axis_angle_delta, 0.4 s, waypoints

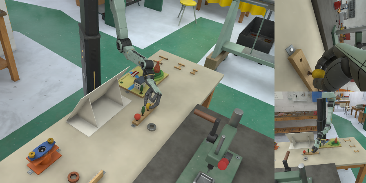R 105 -699 61, -53 -36 -77, 56 -83 0, 23, tips 20 35 148, 31 76 150, 8 76 150, -13 49 74. Base. Camera -468 -1776 1121, 32 72 -62, 93 -35 8

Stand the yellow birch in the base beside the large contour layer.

position: 0.0 0.0 0.4; gripper: 0.8; thumb: 0.2 1.9 -0.5; index: -0.2 -1.1 -0.3; middle: -0.1 -1.0 -0.4; ring: 0.0 0.1 -0.5
base: 0.0 0.0 0.0
